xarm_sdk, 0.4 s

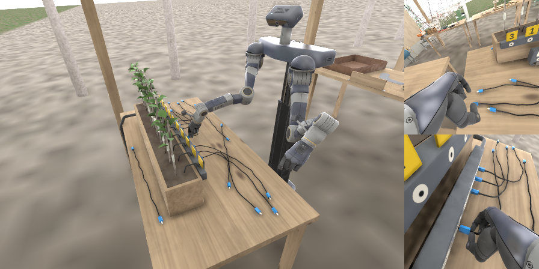R 631 -89 46, 35 27 -89, -12 -94 -33, 0, tips 16 37 105, 19 55 107, 7 43 66, -9 40 59, -21 40 54. L 422 542 220, 11 -28 -95, -94 -34 0, 16, tips 17 -25 107, 17 -68 107, 7 -44 74, -10 -40 66, -21 -39 59. Base. Camera 990 1063 854, -30 -78 -55, -92 39 -5
right.set_servo_cartesian([631.5, -89.0, 46.3, -159.7, -17.5, -13.5])
right.set_gripper_position(0)
right.move_thumb(16.4, 37.1, 105.4)
right.move_index(18.8, 54.8, 107.3)
right.move_middle(6.5, 43.4, 66.4)
right.move_ring(-9.5, 40.1, 59.2)
right.move_little(-21.1, 39.8, 54.0)
left.set_servo_cartesian([422.1, 542.4, 219.9, -179.7, -17.3, -70.2])
left.set_gripper_position(139)
left.move_thumb(17.0, -25.4, 106.6)
left.move_index(17.3, -68.1, 107.4)
left.move_middle(6.7, -43.9, 74.0)
left.move_ring(-9.6, -40.5, 65.7)
left.move_little(-21.5, -39.3, 59.3)
base.move(0.0, 0.0, 0.0)

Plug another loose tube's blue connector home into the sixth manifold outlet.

right.set_servo_cartesian([648.1, -87.2, 52.0, -159.4, -18.2, -13.3])
right.set_gripper_position(5)
right.move_thumb(17.7, 37.7, 105.6)
right.move_index(19.5, 51.7, 107.3)
right.move_middle(6.5, 43.8, 67.7)
right.move_ring(-10.3, 41.0, 59.7)
right.move_little(-21.1, 40.9, 53.6)
left.set_servo_cartesian([422.8, 542.5, 219.6, -179.8, -17.3, -70.2])
left.set_gripper_position(140)
left.move_thumb(17.2, -25.8, 106.7)
left.move_index(17.4, -68.2, 107.3)
left.move_middle(6.7, -43.9, 74.1)
left.move_ring(-9.7, -40.7, 64.9)
left.move_little(-21.3, -39.5, 59.3)
